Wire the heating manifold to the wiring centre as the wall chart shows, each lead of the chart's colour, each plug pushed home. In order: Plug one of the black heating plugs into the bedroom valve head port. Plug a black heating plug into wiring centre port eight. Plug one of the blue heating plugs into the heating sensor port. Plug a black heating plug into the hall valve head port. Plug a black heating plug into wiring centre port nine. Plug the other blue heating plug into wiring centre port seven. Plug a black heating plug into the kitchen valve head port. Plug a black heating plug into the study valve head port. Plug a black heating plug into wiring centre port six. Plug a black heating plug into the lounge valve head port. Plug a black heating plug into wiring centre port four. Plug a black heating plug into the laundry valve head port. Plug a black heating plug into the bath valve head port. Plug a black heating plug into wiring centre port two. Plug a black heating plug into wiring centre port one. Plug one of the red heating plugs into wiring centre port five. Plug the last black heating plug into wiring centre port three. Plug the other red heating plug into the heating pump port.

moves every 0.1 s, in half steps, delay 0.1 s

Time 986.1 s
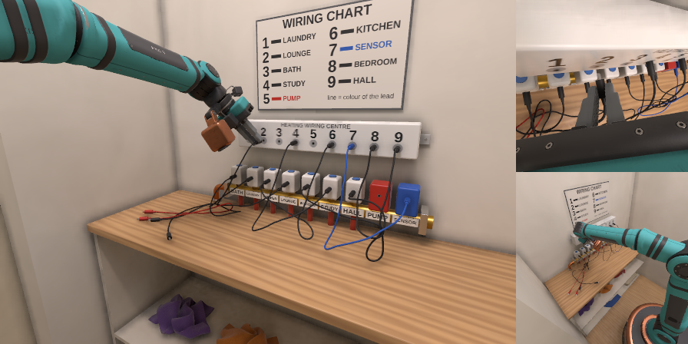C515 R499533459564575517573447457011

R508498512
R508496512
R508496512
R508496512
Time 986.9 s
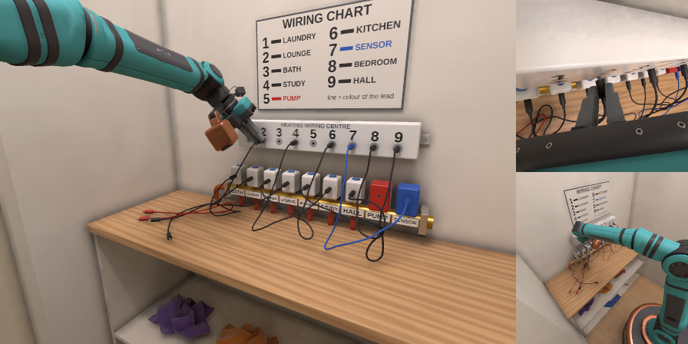C515 R501533462564575517573447457011

hold
R502498502
R502498500
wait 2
R500498498500500500500
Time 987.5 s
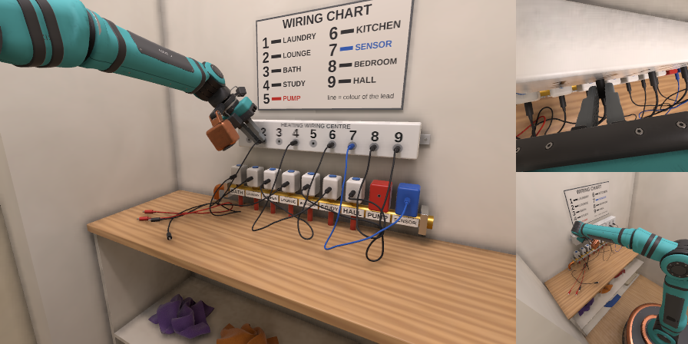C515 R502533464564575517573447457011

hold
hold
hold
R498496498
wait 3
R498498498500500500511
hold
hold
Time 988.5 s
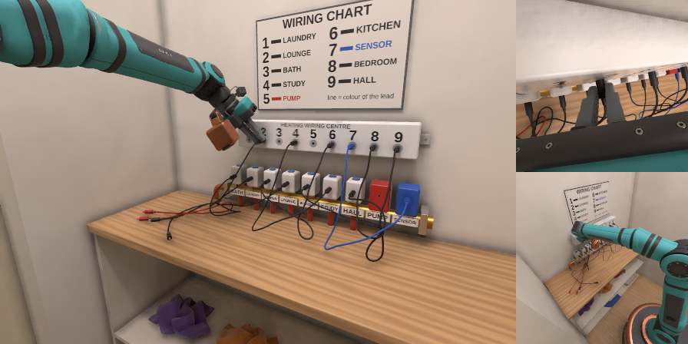C515 R502533464564575516573447457021

R500498498
hold
R500496498
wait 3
R485482495502500500500
R466466489502504500500
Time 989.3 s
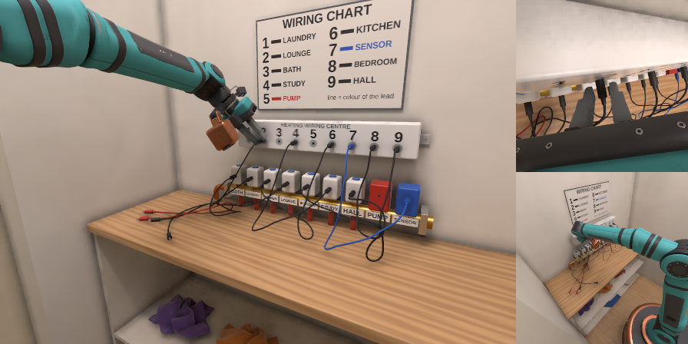C515 R502533463564575516573447457022

R428452475505520503500
R395450462507542507500
R374474449512570513500
R363502441517592516500
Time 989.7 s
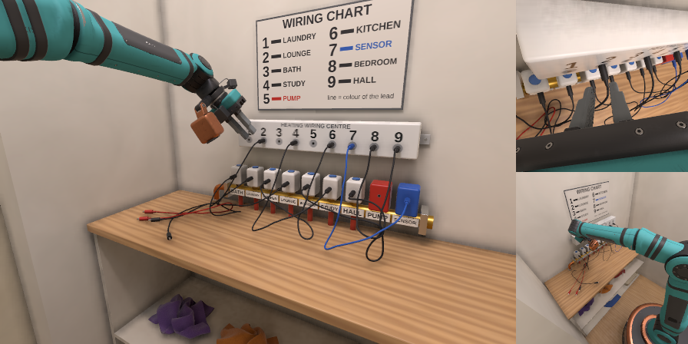C515 R494528461564575513570449450022

R366536436521606517500
R373558435523614515500
R383574435526616512500
R389586436527616510500
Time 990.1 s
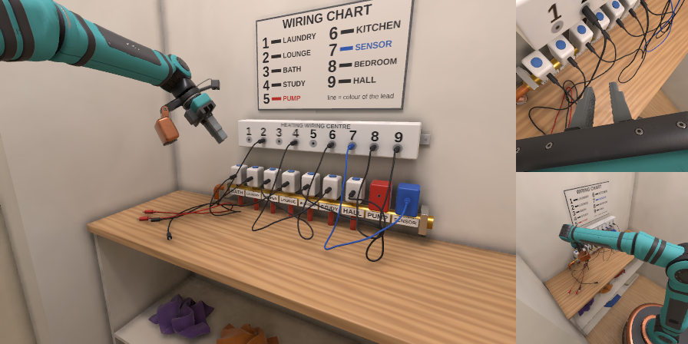C515 R472532452557581488535462414022

R393594437528616504500
R394600437529616500500
R396602438527618495500
R398604438526618491500
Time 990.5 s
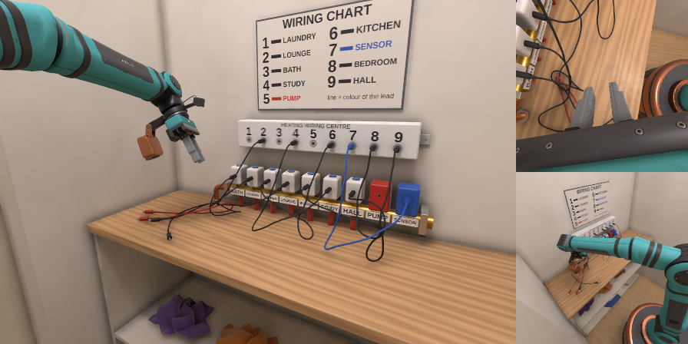C515 R456546443543585470480477405022

R400608439525616489500
R404610441524614484500
R414612452520604484500
R430608465513588484500
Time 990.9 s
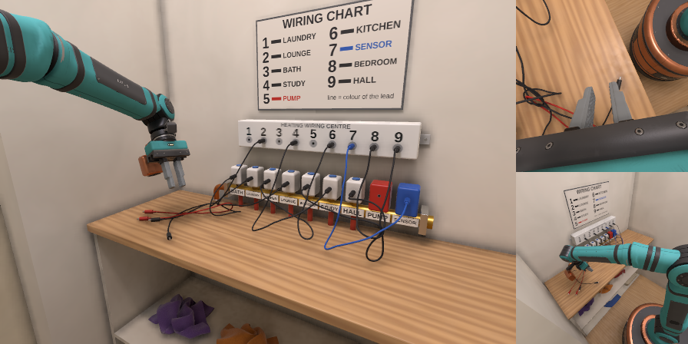C515 R441562434528588460428492431022

R455594482508562489500
R478576496506538493500
R491548502
hold
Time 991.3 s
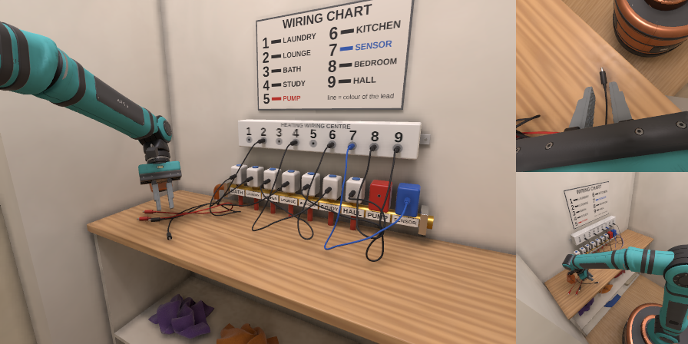C515 R434576432519588457409500459022

R500510500
hold
hold
hold
